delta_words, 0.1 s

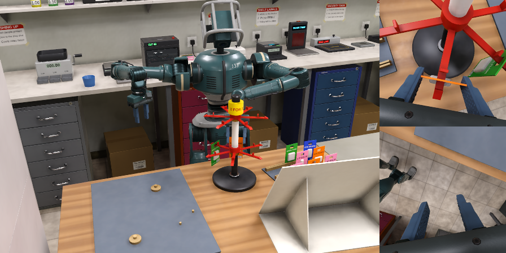R -241 659 1523, 1 100 1, -65 1 -76, 46. L 186 764 1472, -8 85 -52, -98 1 17, 62. Base. Camera 907, -1 42 91, 100 3 0

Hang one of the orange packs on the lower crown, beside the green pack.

R right 0 L left 17 down 1 away 2 ccw 9 tipleft 1 close 1
